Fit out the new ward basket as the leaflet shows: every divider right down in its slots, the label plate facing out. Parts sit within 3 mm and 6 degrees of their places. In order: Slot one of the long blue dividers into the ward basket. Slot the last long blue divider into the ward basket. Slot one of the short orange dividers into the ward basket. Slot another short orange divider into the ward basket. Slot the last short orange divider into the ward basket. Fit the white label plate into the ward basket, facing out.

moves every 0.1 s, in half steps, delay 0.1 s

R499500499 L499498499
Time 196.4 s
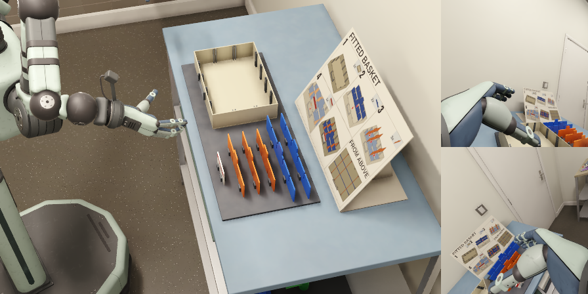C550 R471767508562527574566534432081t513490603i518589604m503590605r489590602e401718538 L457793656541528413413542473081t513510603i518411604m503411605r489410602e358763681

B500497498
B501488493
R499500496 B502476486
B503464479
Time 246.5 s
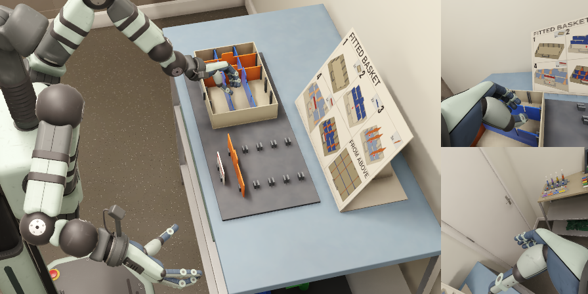C550 R483767413580527553544534417081t513490603i518589604m503590605r489590602e425718462 L509826582553580472439513422020t512476604i517444606m504445605r490445602e426735578

L500498434500538500500
L500498434500538500500
L500498431500538503500
L500498431500538503500
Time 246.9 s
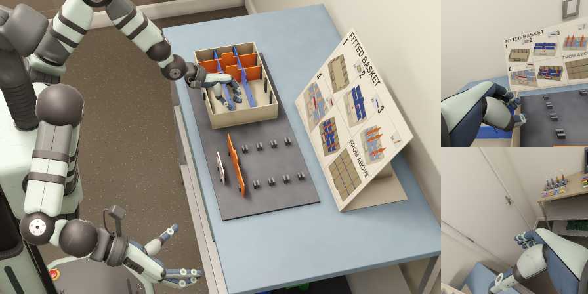C550 R483767413580527553544534417081t513490603i518589604m503590605r489590602e425718462 L509826567543580459420513442020t512476604i517444606m504445605r490445602e425736580

L500498431500538500500
L500500431500538500500
L500500431500538500500
L500508428501536501500
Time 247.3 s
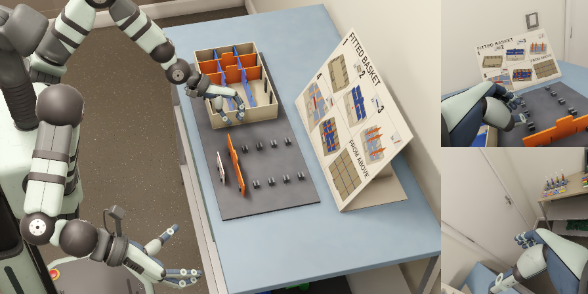C550 R483767413580527553544534417081t513490603i518589604m503590605r489590602e425718462 L509826551529581449406513467020t512476604i517444606m504445605r490445602e427737580

L500520425501530501500
L500524436500518500500
L498522458
L498514480500502500500
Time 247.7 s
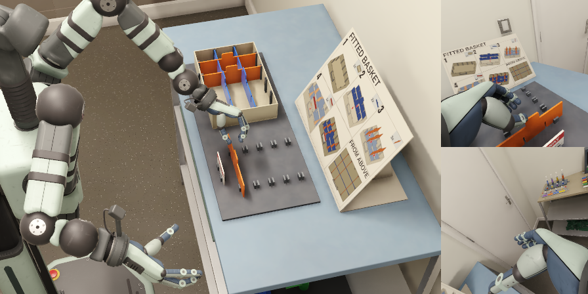C550 R483767413580527553544534417081t513490603i518589604m503590605r489590602e425718462 L509830536517582445401512488020t512476604i517444606m504445605r490445602e433741577

hold
hold
L497498503
hold
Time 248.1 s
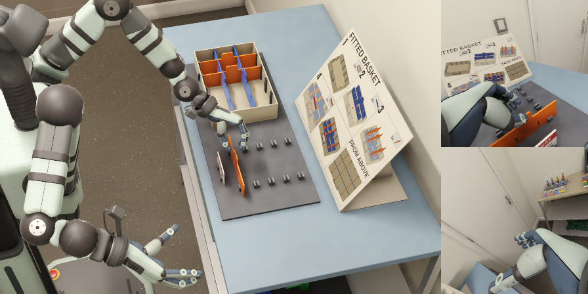C550 R483767413580527553544534417081t513490603i518589604m503590605r489590602e425718462 L508832533516582445401512489020t512476604i517444606m504445605r490445602e434743575

L499506499
L499514496
L502524493497500500500
L503530492t500498500i500503500m500501500r500501500
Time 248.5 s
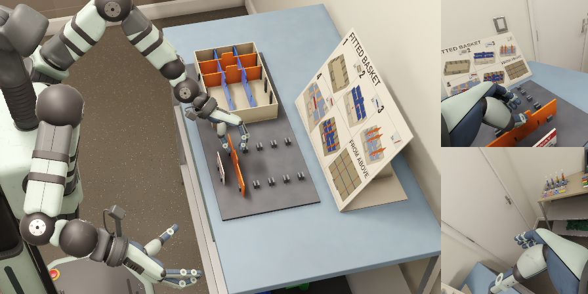C550 R483767413580527553544534417081t513490603i518589604m503590605r489590602e425718462 L509833533516582445401512489020t512476604i517444606m504445605r490445602e435744575

L500530492t500495500i500506500m500505500r500505500
L499522493t500495500i500507500
L497510497t500495500i500507500m500505500r500505500
L497502500t500495500i500507500m500505500r500505500
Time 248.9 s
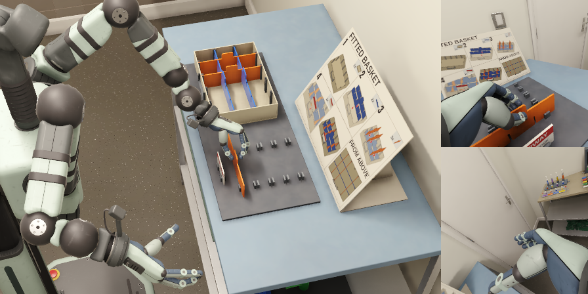C550 R483767413580527553544534417081t513490603i518589604m503590605r489590602e425718462 L509839531516581444401512489012t512473605i517449606m504448605r490448602e439748575

Lt500496500i500507499m500505500r500505500
Lt500495500m500505500r500505500
Lt500500499i500503499m500505500r500505500
Lt500496499i500504499m500500499r500507500
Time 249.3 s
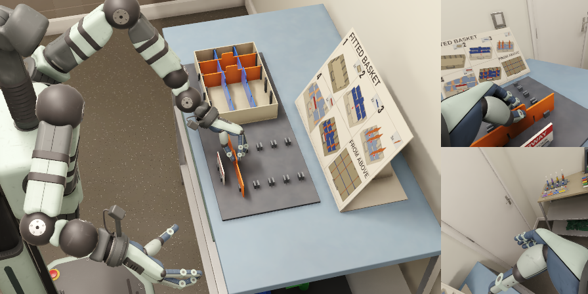C550 R483767413580527553544534417081t513490603i518589604m503590605r489590602e425718462 L509840531516581444401512489002t513469605i517455606m504454605r490454602e439749575

Lt501493497i500506498m500500499
Li500505498
Lt501492498i500505498
L497484500
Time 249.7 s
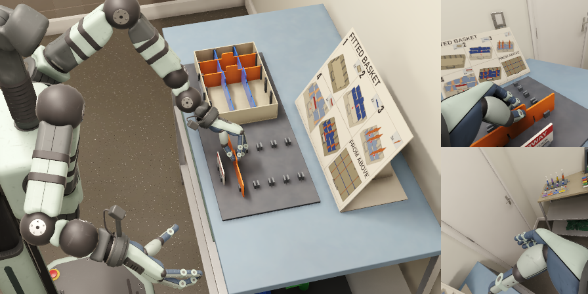C550 R483767413580527553544534417081t513490603i518589604m503590605r489590602e425718462 L509840531516581444401512489000t513469604i518456606m504456605r489459603e439749575

L497464500r500502499
L499436501t500493498
L499412501500498500500
L497404508500494500500e448442486
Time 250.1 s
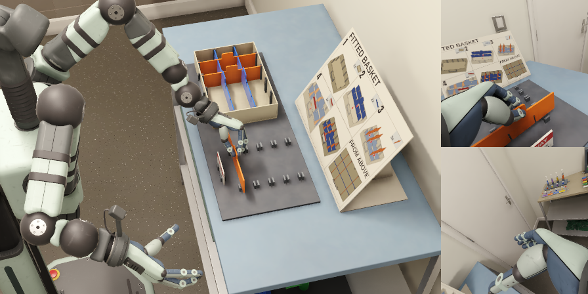C550 R483767413580527553544534417081t513490603i518589604m503590605r489590602e425718462 L510833531516581443401512488000t513468605i518456606m504456605r489460603e436744574

L497412517500488500500
L499440531500478500500r501503499
L500472544499468499500
L500492550499462499500
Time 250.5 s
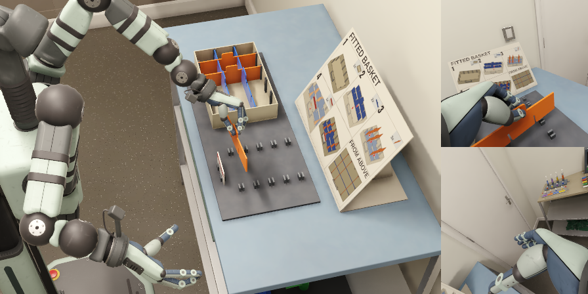C550 R483767413580527553544534417081t513490603i518589604m503590605r489590602e425718462 L510815534521581445403512479000t513468605i518456606m504456605r489460603e425733572

L500498550500462497500
L499500548500462497500
L499500548499462499500
L499498548499462499500
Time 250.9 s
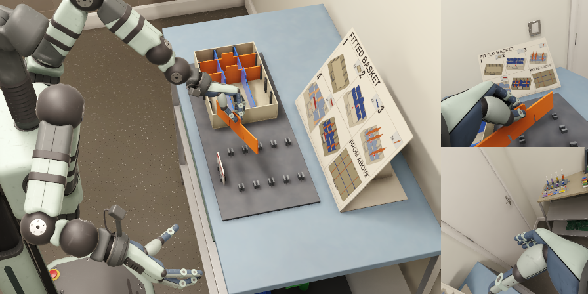C550 R483767413580527553544534417081t513490603i518589604m503590605r489590602e425718462 L511814545537580453413513453000t513468605i518456606m504456605r489460603e422730568

L499498548501462499500
L500500547501462499500
L500500547499462499500
L502500548499462499500
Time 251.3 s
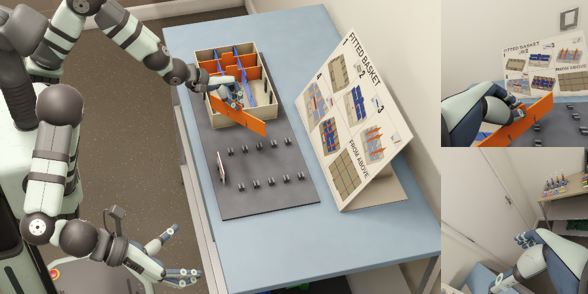C550 R483767413580527553544534417081t513490603i518589604m503590605r489590602e425718462 L512814556550580465430514430000t513468605i518456606m504456605r489461603e422729562

L502500548500462497500
L500498547500462497500
L500498547499462499500
L502500548499462499500
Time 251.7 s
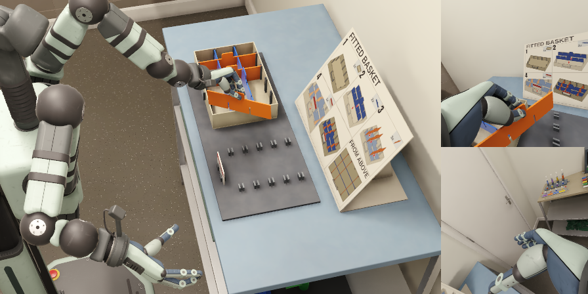C550 R483767413580527553544534417081t513490603i518589604m503590605r489590602e425718462 L513814566559579480452514413000t513468605i518456606m504456605r489461603e425731556

L502500548501462499500e526518492
L502498548501462499500e528522506
L502500548499462499500
L500500550499462499500
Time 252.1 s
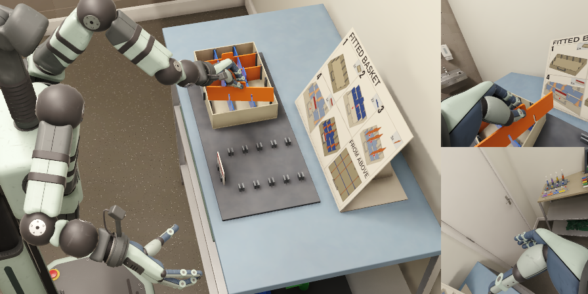C550 R483767413580527553544534417081t513490603i518589604m503590605r489590602e425718462 L514814577562578498478514403000t513468605i518456606m504456605r489461603e429734555

L502500548500464497500
L502510542500472497500
L501520535500482500500
L499518523
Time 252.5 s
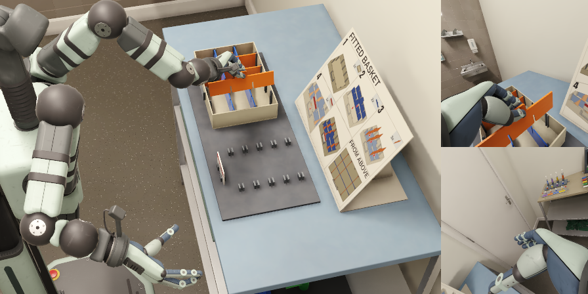C550 R483767413580527553544534417081t513490603i518589604m503590605r489590602e425718462 L515816587562577513504514401000t513468605i518456606m504456605r489461603e435740554

L498512510500498500500
hold
hold
hold
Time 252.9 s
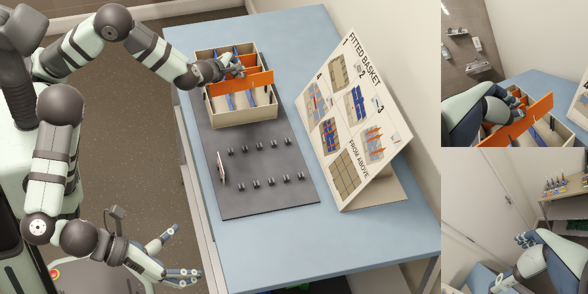C550 R483767413580527553544534417081t513490603i518589604m503590605r489590602e425718462 L515819590561578515508514401000t513468605i518456606m504456605r489461603e437742555

hold
L496510498499500499500
L496522498497500500500
L496528498
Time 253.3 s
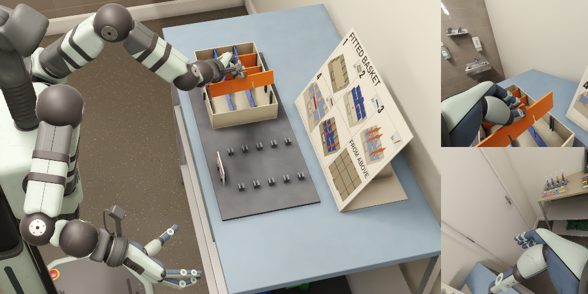C550 R483767413580527553544534417081t513490603i518589604m503590605r489590602e425718462 L515819590562577515508513401000t513468605i518456606m504456605r489461603e437743555

L496526501
L492518500
L489508500499500501500
L496508501497500508500
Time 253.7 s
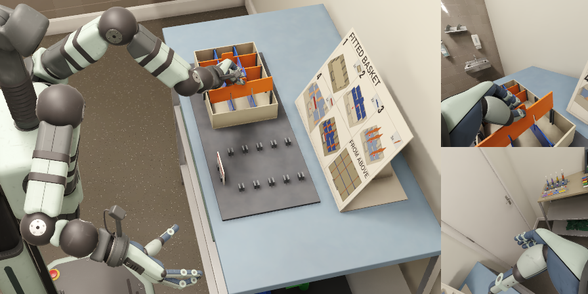C550 R483767413580527553544534417081t513490603i518589604m503590605r489590602e425718462 L514825590561578514507513401000t513468605i518456606m504456605r489461603e439745555

L506512503495500515500
L506510503498500513500
L501504501
L499498501500500500500
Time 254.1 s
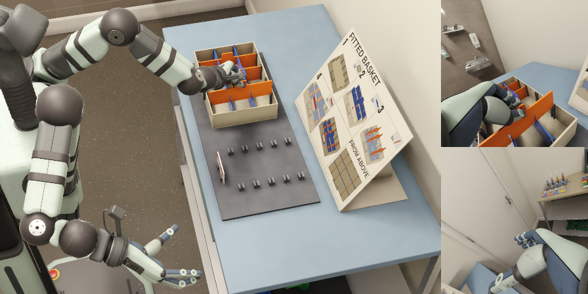C550 R483767413580527553544534417081t513490603i518589604m503590605r489590602e425718462 L515827590555583513506511401000t513469605i518456606m504456605r489461603e440747556

hold
L496498501
L496508501
L499520501
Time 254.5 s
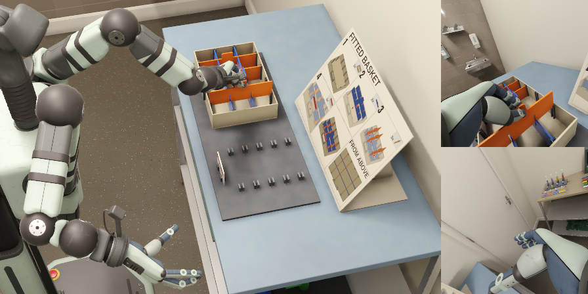C550 R483767413580527553544534417081t513490603i518589604m503590605r489590602e425718462 L515827590555583513506511401000t513469605i518456606m504456605r489461603e440747556

L499532501
L497538503499500501500
L497534503
L499528501
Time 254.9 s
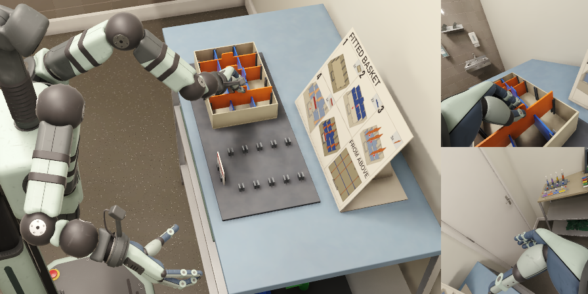C550 R483767413580527553544534417081t513490603i518589604m503590605r489590602e425718462 L515834590554583513506511401000t513468605i518456606m504456605r489461603e443750556

L497520500
L497512500t499494498i499504499
Lt500498500i500501500r500501500
Lt500501500i500500499r500499500
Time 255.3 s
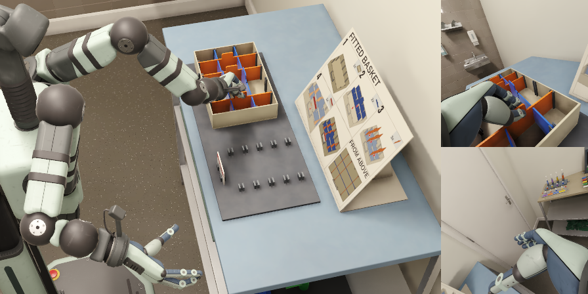C550 R483767413580527553544534417081t513490603i518589604m503590605r489590602e425718462 L515839590554583512506511401000t513468605i518456606m504456605r489461603e445754556

Lm500499500
Lt500501500i500499500m500498500r500499500
Li500498500r500498500
Lt500503500i500497500m500496500r500497500
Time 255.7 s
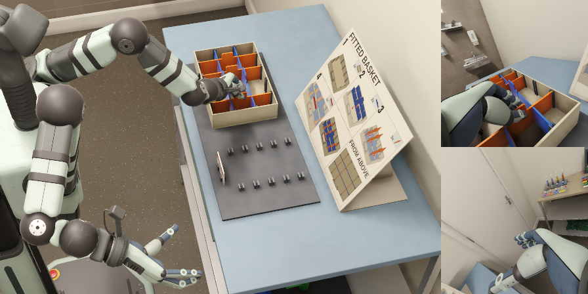C550 R483767413580527553544534417081t513490603i518589604m503590605r489590602e425718462 L515839590554583512506511401004t513470605i518454606m504454605r489459603e445754556

Lt500506499i500492499m500493500r500492500
Lt500506500i500491500m500492501r500489500
Lt500504500r501492499
Lr500492499
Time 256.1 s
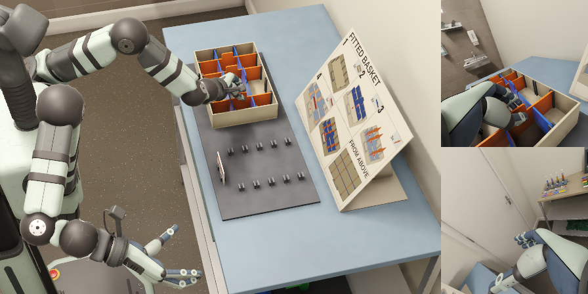C550 R483767413580527553544534417081t513490603i518589604m503590605r489590602e425718462 L515839590554583512506511401017t513476605i518447605m504447605r489450603e445754556

L497492503
L497474503r500497500
L496458496500504500500
L492444483501514501500
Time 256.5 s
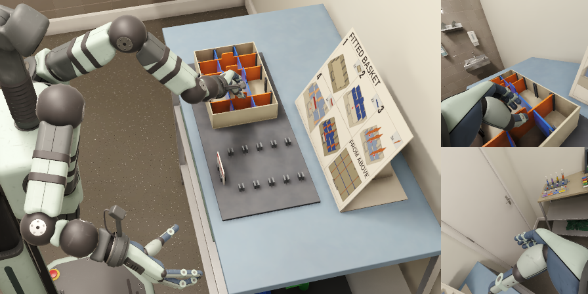C550 R483767413580527553544534417081t513490603i518589604m503590605r489590602e425718462 L515835590554583512506511401019t513477605i518445606m504445605r489445602e444752556

L488448473504524504500
L485470464506530506500
L485492459504534507500
L487502457504536507500
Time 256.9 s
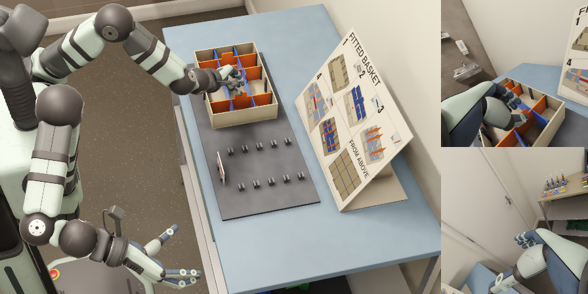C550 R483767413580527553544534417081t513490603i518589604m503590605r489590602e425718462 L513827583553585505487514402019t513477605i518445606m504445605r490445602e438743555

L487504457504538507500
L486502456506538506500
L484502457506536506500
L484502457505536509500
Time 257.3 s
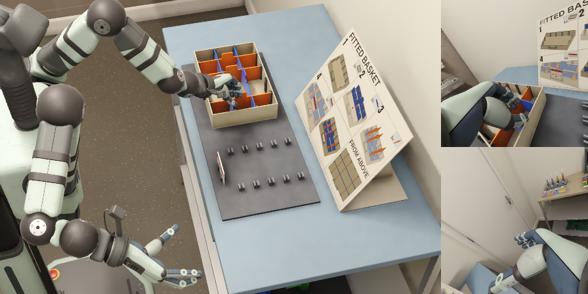C550 R483767413580527553544534417081t513490603i518589604m503590605r489590602e425718462 L510828573548587494460516410019t513477605i518445606m504445605r490445602e433738555

L487502457505536509500
L487502457504536507500
L487502457504538507500
L486500456506538506500
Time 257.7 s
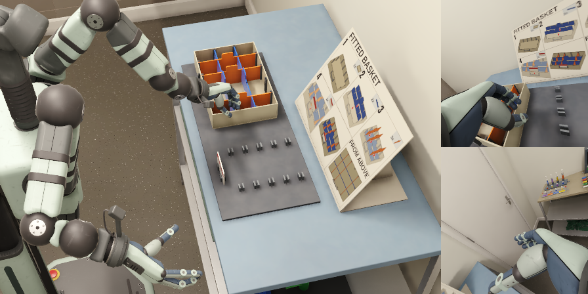C550 R483767413580527553544534417081t513490603i518589604m503590605r489590602e425718462 L507829563540590485436516425019t513477605i518445606m504445605r490445602e430735556

L486502456506536506500
L486502456504536507500
L487502457504536507500
L487502457504536507500
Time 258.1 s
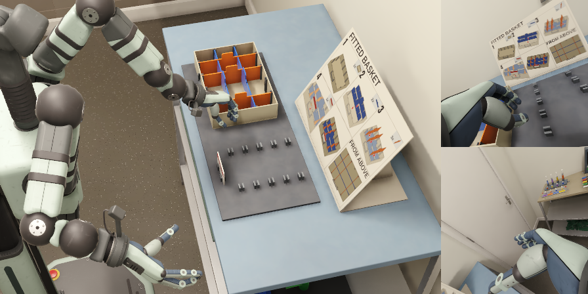C550 R483767413580527553544534417081t513490603i518589604m503590605r489590602e425718462 L504829553530593479417515446019t513477605i518445606m504445605r490445602e428733559

L487502454504536507500
L487502454507538507500
L486506450506536506500
L483516444504534507500
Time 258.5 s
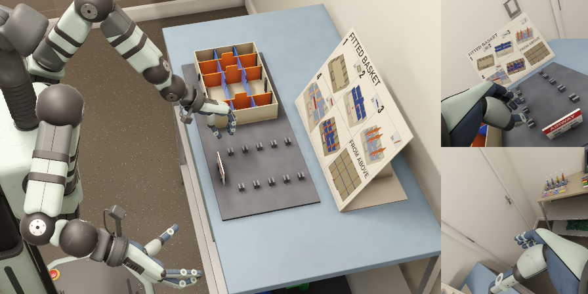C550 R483767413580527553544534417081t513490603i518589604m503590605r489590602e425718462 L502830543519595477405512471019t513477605i518445606m504445605r490445602e427732561

L483524444503526506500
L486526456503514503500
L491520473
L495510489
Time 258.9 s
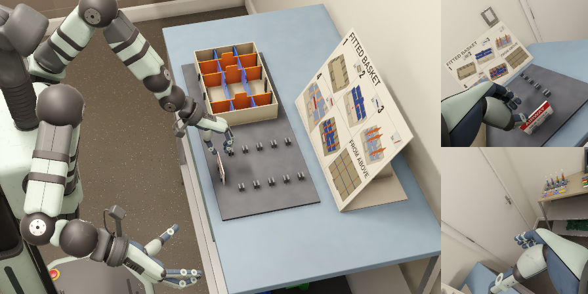C550 R483767413580527553544534417081t513490603i518589604m503590605r489590602e425718462 L498835532512596476401509487019t513477605i518445606m504445605r490445602e429734558

hold
L497498503
hold
hold
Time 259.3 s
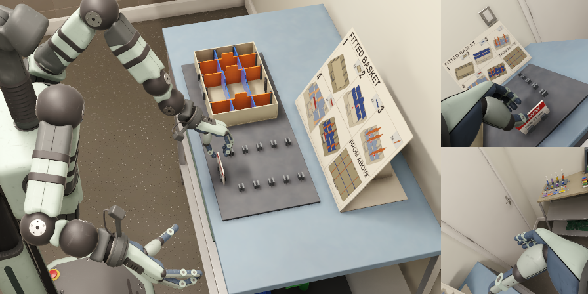C550 R483767413580527553544534417081t513490603i518589604m503590605r489590602e425718462 L498836531512596476401509486019t513477605i518445606m504445605r490445602e430735557

L499506499
L500516494
L502528493
L503532492t500496500i500502500m500502500r500501500
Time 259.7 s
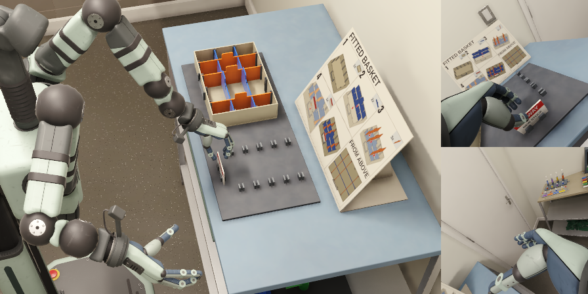C550 R483767413580527553544534417081t513490603i518589604m503590605r489590602e425718462 L498839530512596476401509486019t513477605i518445606m504445605r490445602e431736556

L502530493499502499500t500493500i500506500m500505500r500505500
L499522493m500505500
L497510497t500494500i499506500m500506500r500505500
Lt499494500i499506500m500506500r500505500
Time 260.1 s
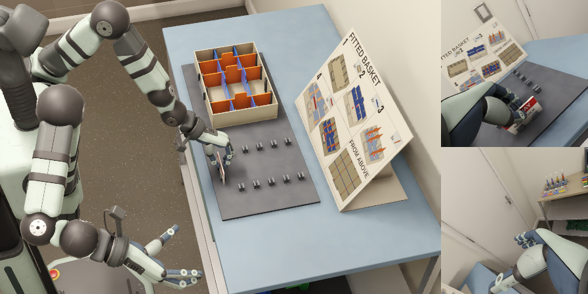C550 R483767413580527553544534417081t513490603i518589604m503590605r489590602e425718462 L499845529512596475401509487008t513471605i518450606m504450606r490449602e435740555

Lt499494500i500506500m500506500r500505500
Lt500495499i500506499m500506499r500505500
Lt501494498i500503498m500501499r500507500
Lt501492497i500504498
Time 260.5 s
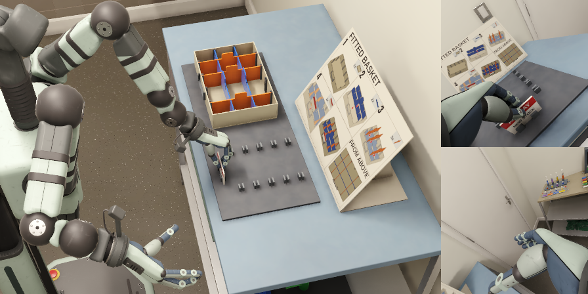C550 R483767413580527553544534417081t513490603i518589604m503590605r489590602e425718462 L499845529513596475401510487000t513467606i518455606m504456606r489455602e436741555

hold
Lm500501499
L499496501
L499482501
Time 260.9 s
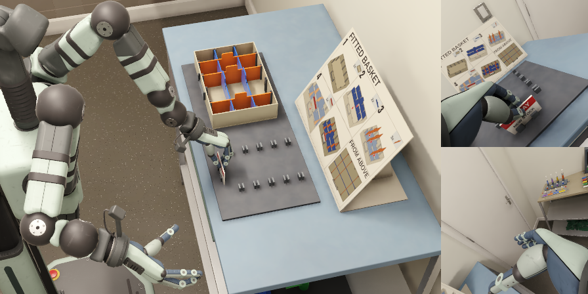C550 R483767413580527553544534417081t513490603i518589604m503590605r489590602e425718462 L499845529512596475401510487000t513467605i518454606m504455605r489457603e436741555

L499462501
L496436501
L494414503
L493406513499500501500
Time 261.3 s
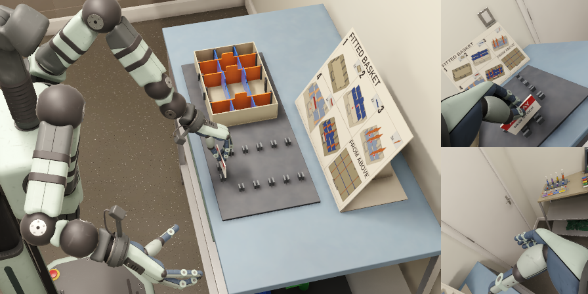C550 R483767413580527553544534417081t513490603i518589604m503590605r489590602e425718462 L499835529513596475401510487000t513467605i518454606m504455605r489458603e431736556

L492414530
L487444562
L482476594497502500500
L479496608494504500500t500493497i499504498r501503499
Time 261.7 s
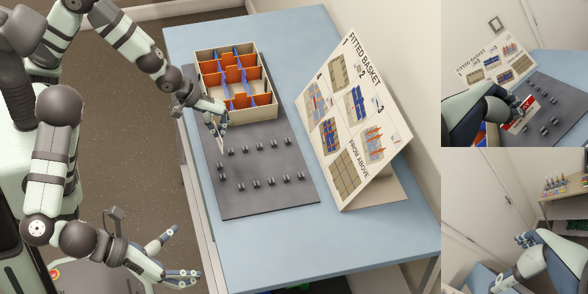C550 R483767413580526553544534417081t513490603i518589604m503590605r489590602e425718462 L497820538512596475401509487000t513467605i518454606m504455605r489458603e419727563

L477500613494504500500
L477500610496502501500
L477498607496502501500
L477498607497502500500
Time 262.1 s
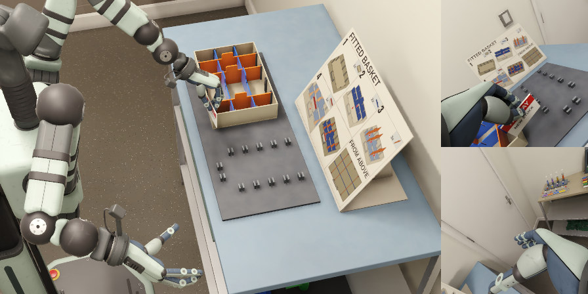C550 R483767414580527553544534417081t513490603i518589604m503590605r489590602e425718462 L493820562511595471401508489000t513466604i518454605m504455605r490459602e412728583

L477500607497504500500
L479500608497504500500
L479500608497502500500
L477500607497502500500
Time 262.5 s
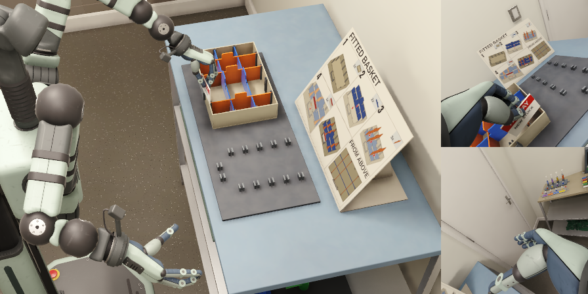C550 R483767413580527553544534417081t513490603i518589604m503590605r489590602e425718462 L489820585510594468401508491000t513466604i518454605m504455605r490459602e404733598

L479502600496502501500
L485514572
L490526542
L495522518
